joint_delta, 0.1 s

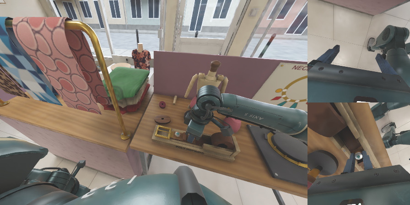R joints 80 30 -84 114 -98 95 12, 380 -73 826, 0 0 -100, -95 32 0, 23. L joints 70 89 -148 134 19 -46 77, 105 340 607, -1 0 -100, -1 -100 0, 110. Torso joints 283. Base. Camera 111 22 1220, 73 19 -65, 26 -97 0

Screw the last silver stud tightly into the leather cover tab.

R499500502500499501535477 B500500500
